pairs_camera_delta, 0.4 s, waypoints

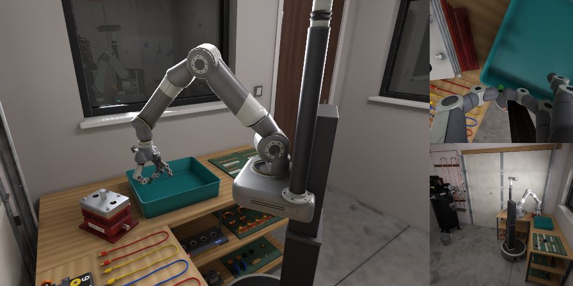R -304 176 1152, 1 93 36, 61 -29 74, 7, tips 0 -18 158, 30 100 173, 0 12 160, -30 100 173. Base. Camera 753, 0 -94 -35

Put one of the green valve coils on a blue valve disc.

position x=-107 y=+25 z=-95 rotation rx=+0.0 ry=+4.3 rz=+2.1 grip=-7 thumb thumb_x=+0 thumb_y=+3 thumb_z=-1 index index_x=+0 index_y=+0 index_z=+0 middle middle_x=+0 middle_y=-4 middle_z=-2 ring ring_x=+0 ring_y=+0 ring_z=+0 | base forward=+0 left=+0 turn_left=+0.0
